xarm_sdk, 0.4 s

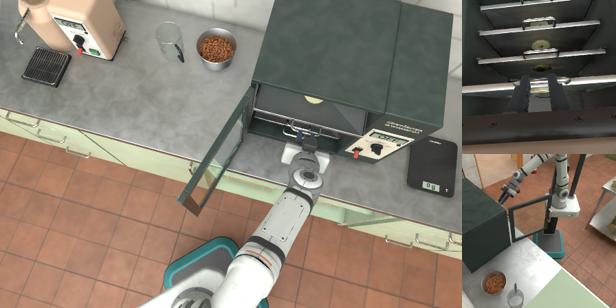R 342 -517 1210, 55 -56 -62, 71 70 0, 24. Camera 203 -190 2023, 23 -14 -96, -49 -87 1
arm.set_servo_cartesian([342.1, -516.7, 1210.4, -179.8, 51.7, 134.7])
arm.set_gripper_position(185)

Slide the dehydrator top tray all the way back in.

arm.set_servo_cartesian([393.2, -566.9, 1210.2, -179.7, 51.8, 134.8])
